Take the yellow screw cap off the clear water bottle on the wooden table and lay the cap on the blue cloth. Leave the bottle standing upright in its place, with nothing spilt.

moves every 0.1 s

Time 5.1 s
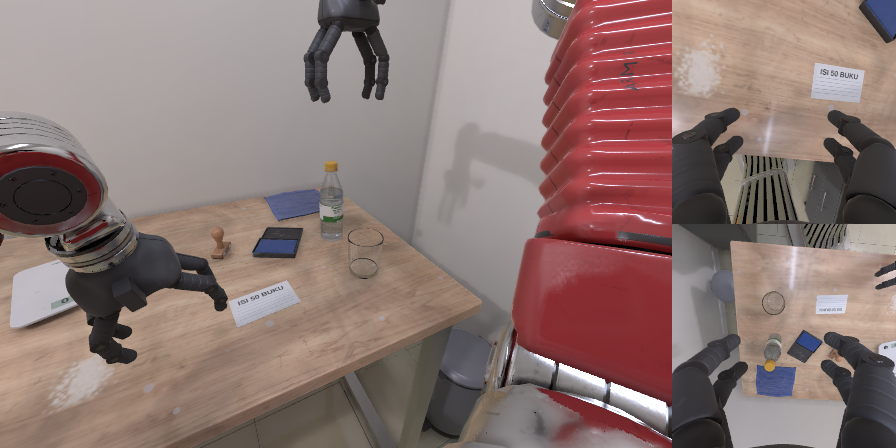C529 R508509380500600500413500450091t518444647i518551647m482551647r482448647e562479325 L449574314499594533581481555097t518556647i518443647m482443647r482557647e399533233

R499514523501516500500t500507500i500489500m500489500r500511500 L517498512516512502500t500504500i500501500m500501500r500499500
R498514523500516500500t500508500i500489500m500489500r500511500 L517498512516512502500t500501500i500500499m500500499r500500499
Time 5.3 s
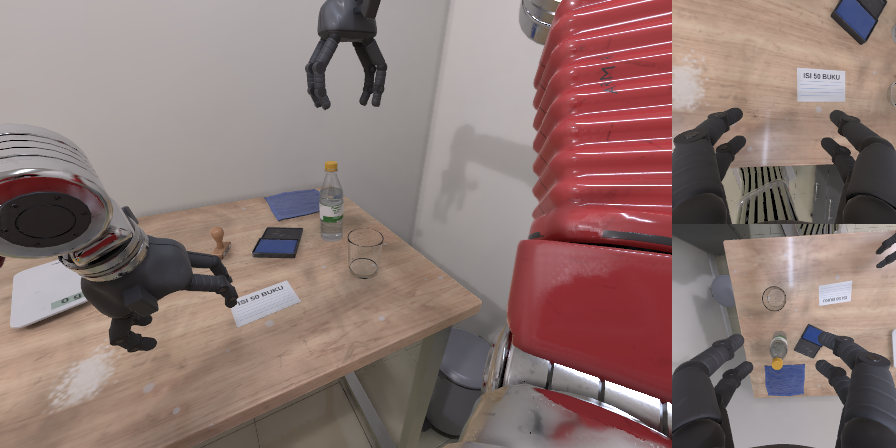C529 R508512385500600500408500461080t518449647i518545647m482545647r482455647e559480327 L453574317501590544586477545099t518560647i518445647m482445647r482555647e398535232

R498515523500516500500t500508500i500489500m500489500r500511500e490510514 L516498513515512502500i500501500m500501500r500499500
R498514522501517500500t500508500i500496500m500496500r500504500e492513516 L515499513515512502500t500491500i500511500m500511500r500489500
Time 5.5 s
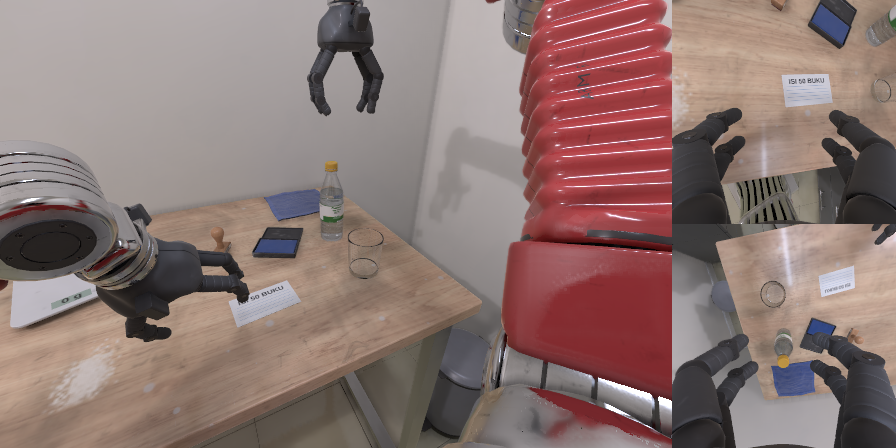C529 R507515390500600500404500472068t518454647i518538647m482538647r482461647e557481329 L456573321504585553590474535096t518558647i518445647m482445647r482555647e398537232

R499514521501517500500t500508500i500495500m500495500r500505500e492512514 L515500513516512502500t500498499i500499500m500499500r500501500
R499514520500516500500t500508500e490509511 L515500513516512502500t500499500i500497500m500497500r500503500
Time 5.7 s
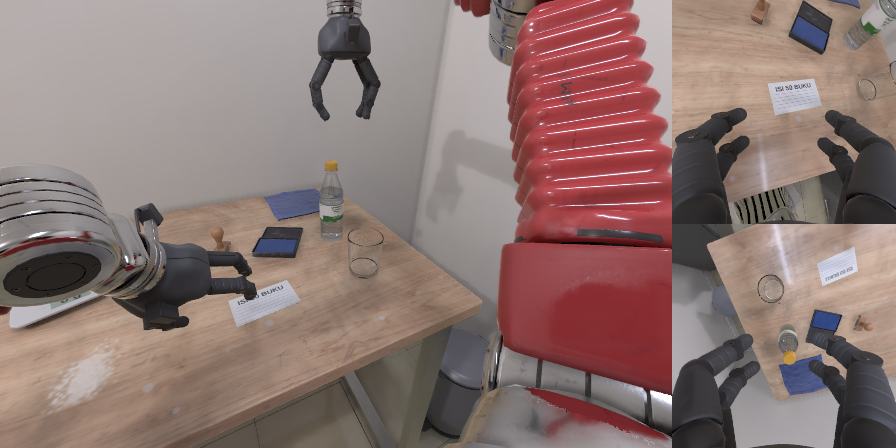C529 R507518395500600500401500484062t518459647i518537647m482537647r482463647e555484332 L459573324507578562593472524090t518555647i518448647m482448647r482552647e397539231

R498514519500516500500t500504500 L515499513516511502500t500502500
R498514519501516500500 L515501513515511502500
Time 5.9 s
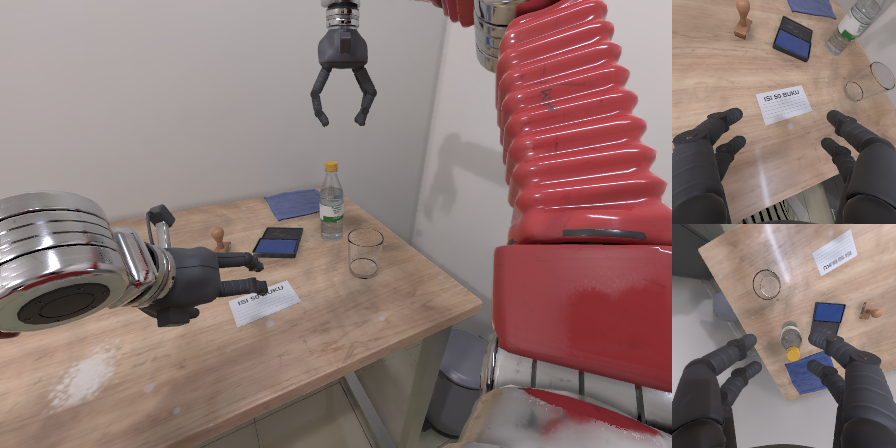C529 R506522399501600499400501496057t518462647i518535647m482535647r482464647e552486334 L462573327511571569595472513095t518556647i518445647m482445647r482555647e396542231

R498514518501516500500t500504499i500493499m500493499r500507499 L514501514515512502500
R498514517500516501500t500502500i500500499m500500499r500501500 L513502514516512502500
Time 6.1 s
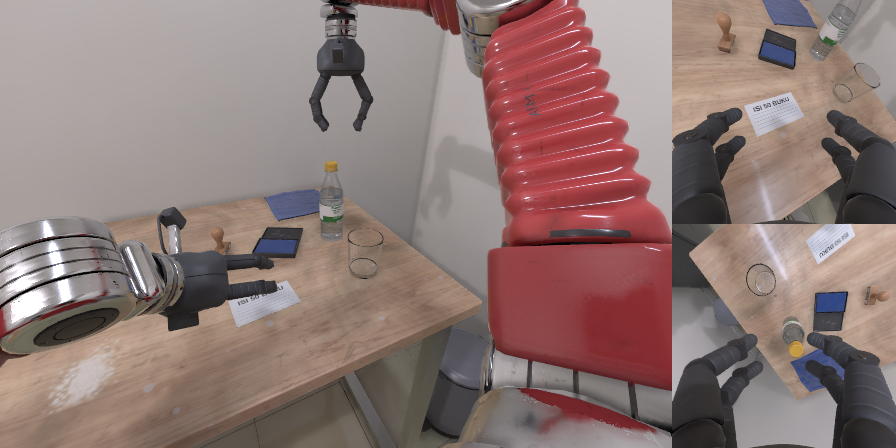C529 R505525403501600500400501507052t518464647i518532647m482532647r482467647e550487336 L465573330517564575596473502095t518556647i518445647m482445647r482555647e396546231

R499514516500516501500t500502500i500501500m500501500r500499500 L513502514516512502500
R499514516500516500500 L514502514515512502500
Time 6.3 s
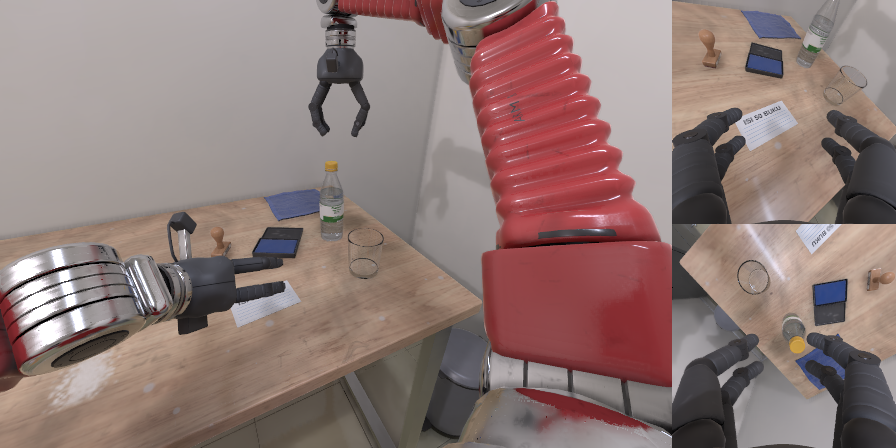C529 R505528406500600500402500519053t518465647i518534647m482534647r482466647e547489338 L468574333522555580596475490095t518556647i518445647m482445647r482555647e396551230

R499514514501516500500 L513502515515511502500
R499514514501516500500 L513504515516512502500
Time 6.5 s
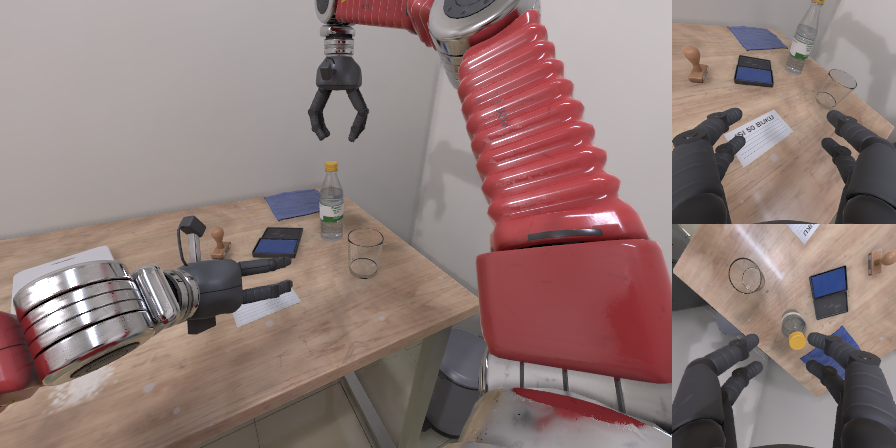C529 R505531408500600500404500527054t518465647i518534647m482534647r482465647e545491340 L470574336527549583596477483095t518556647i518445647m482445647r482555647e396555230

R499514514500516500500 L513504515516512502500
R499514513500516500500 L512504515516512502500
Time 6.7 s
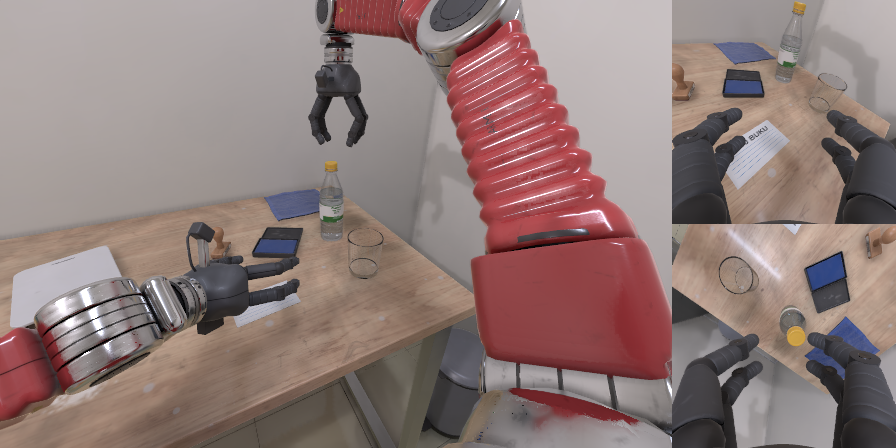C529 R504535412500600500409500541054t518465647i518535647m482535647r482465647e542493341 L474575340535538586594483469095t518556647i518445647m482445647r482555647e396560230

R498514511500516500500 L511505516515512502500
R499513510501516500500 L512505516515511502500
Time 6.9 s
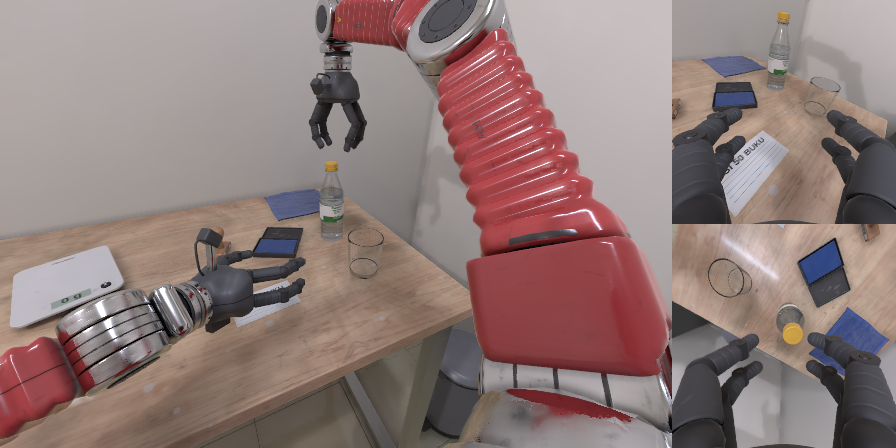C529 R504538415500600500414500551054t518465647i518535647m482535647r482465647e541495343 L476576344542529586591488460095t518556647i518445647m482445647r482555647e398563231

R500512509501515500500 L511504514514510502500
R500510508500513500500 L510505513513510502500
